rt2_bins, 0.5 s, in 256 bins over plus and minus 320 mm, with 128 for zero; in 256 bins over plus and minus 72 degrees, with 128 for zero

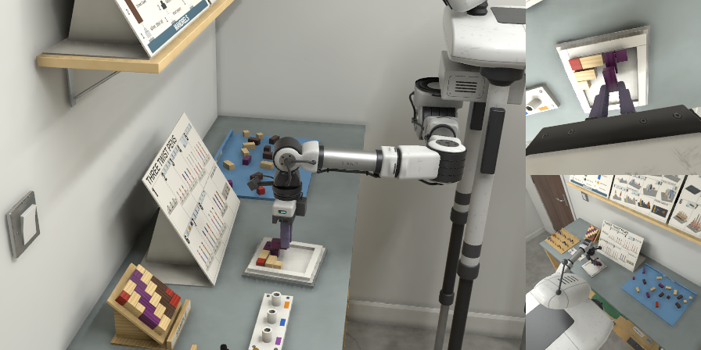R 588 444 923, -1 -1 -100, -4 -100 1, 18. Base. Camera 394 1886 1780, 16 -89 -43, -98 -18 1

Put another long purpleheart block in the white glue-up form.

0 128 133 128 128 128 124 255 128 128 128
